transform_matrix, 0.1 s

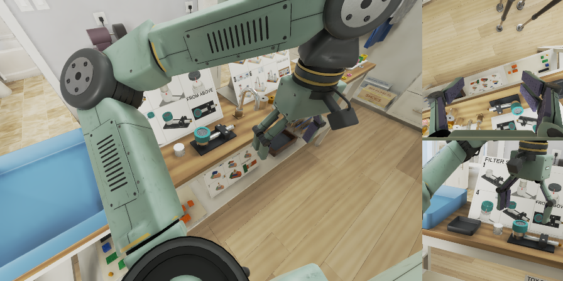R 410 -261 1064, 0 0 -100, 6 100 0, 107. Camera 230 -28 1339, 64 -23 -73, -34 -94 0
matrix: -0.998 0.055 0.000 0.410 0.055 0.998 -0.001 -0.261 0.000 -0.001 -1.000 1.064; gripper: 0.107

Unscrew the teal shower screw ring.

matrix: -0.983 0.185 0.000 0.455 0.185 0.983 -0.001 -0.241 0.000 -0.001 -1.000 1.049; gripper: 0.078
